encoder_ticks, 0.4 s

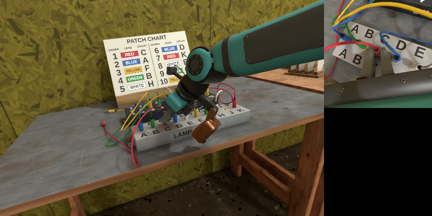R joints -9 -32 138 14 35 160, 454 90 69, 61 23 -76, 34 -94 -1, 12. Camera 4 355 312, 81 -46 -36, -53 -84 -11
1950,1680,3623,2203,2441,3871,12

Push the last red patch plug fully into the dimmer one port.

1950,1673,3608,2189,2476,3877,27
